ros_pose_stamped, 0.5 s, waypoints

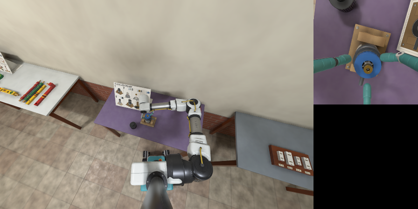R 490 83 177, 0 1 -100, 83 -56 -1, 60, tips 0 -36 199, 33 17 199, -31 21 199. Base. Camera 43 -8 1216, 48 -1 -88, -3 -100 0
pose: {position: {x: 0.4895, y: 0.0830, z: 0.1770}, orientation: {x: -0.882, y: -0.471, z: -0.001, w: 0.004}}
gripper: {position: 0.0603}
thumb: {thumb_x: 0.0000, thumb_y: -0.0358, thumb_z: 0.1989}
index: {index_x: 0.0328, index_y: 0.0167, index_z: 0.1993}
middle: {middle_x: -0.0306, middle_y: 0.0209, middle_z: 0.1991}
base: {forward: 0.0000, left: 0.0000, turn_left: 0.000}

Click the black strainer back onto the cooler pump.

pose: {position: {x: 0.4476, y: 0.2009, z: 0.1659}, orientation: {x: -0.777, y: -0.630, z: 0.002, w: 0.001}}
gripper: {position: 0.0618}
thumb: {thumb_x: 0.0000, thumb_y: -0.0369, thumb_z: 0.1989}
index: {index_x: 0.0326, index_y: 0.0186, index_z: 0.1993}
middle: {middle_x: -0.0315, middle_y: 0.0199, middle_z: 0.1991}
base: {forward: 0.0000, left: 0.0001, turn_left: 0.000}
